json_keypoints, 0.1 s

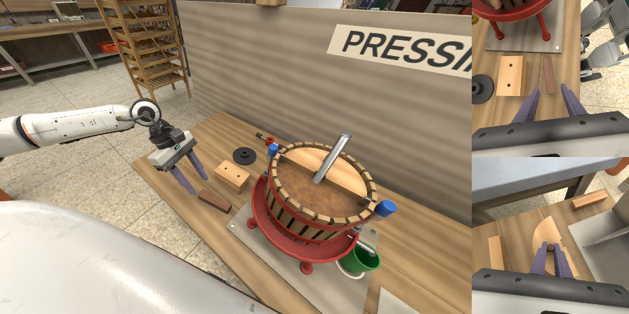R 306 -681 59, -36 -35 -86, -69 73 0, 17. L 362 259 89, -4 -40 -92, -100 9 0, 54. Base. Camera 143 31 529, 63 27 -73, 39 -92 0
{"right": {"points": [349.3, -639.4, 162.3, 318.4, -694.6, 58.7, 292.9, -667.7, 58.5]}, "left": {"points": [366.6, 307.0, 198.7, 325.5, 262.2, 88.9, 398.9, 255.5, 88.8]}, "base": [0.0, 0.0, 0.000]}

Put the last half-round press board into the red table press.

{"right": {"points": [379.5, -628.3, 185.3, 350.0, -682.0, 81.6, 334.2, -669.5, 81.6]}, "left": {"points": [366.7, 307.1, 198.6, 325.6, 262.2, 88.8, 398.9, 255.5, 88.8]}, "base": [-0.1, 0.0, 0.000]}
